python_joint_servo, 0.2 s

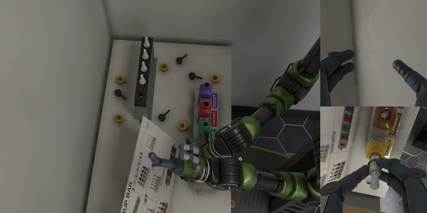R joints -60 8 104 -21 -76 -151, 361 186 247, 4 1 -100, -87 -50 -4, 7, tips 0 -13 145, 12 13 147, -12 10 146. L joints 15 -18 142 0 -12 1, 462 324 691, 45 12 88, 85 23 -47, 63, tips 0 41 146, 12 -40 147, -12 -40 146. Torso joints 793. Base. Camera 393 579 1548, 13 -39 -91, -96 -29 -1
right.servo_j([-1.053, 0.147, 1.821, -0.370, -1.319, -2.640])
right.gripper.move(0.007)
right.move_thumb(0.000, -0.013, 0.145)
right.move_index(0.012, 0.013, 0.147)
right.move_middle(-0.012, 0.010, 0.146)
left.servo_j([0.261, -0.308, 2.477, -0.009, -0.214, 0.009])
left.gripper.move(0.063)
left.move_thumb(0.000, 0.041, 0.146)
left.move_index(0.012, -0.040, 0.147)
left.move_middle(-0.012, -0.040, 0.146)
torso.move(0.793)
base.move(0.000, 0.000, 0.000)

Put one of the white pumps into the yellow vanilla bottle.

right.servo_j([-1.054, 0.127, 1.769, -0.379, -1.248, -2.610])
right.gripper.move(0.000)
right.move_thumb(0.000, -0.004, 0.141)
right.move_index(0.012, 0.003, 0.143)
right.move_middle(-0.012, 0.004, 0.143)
left.move_middle(-0.012, -0.039, 0.146)
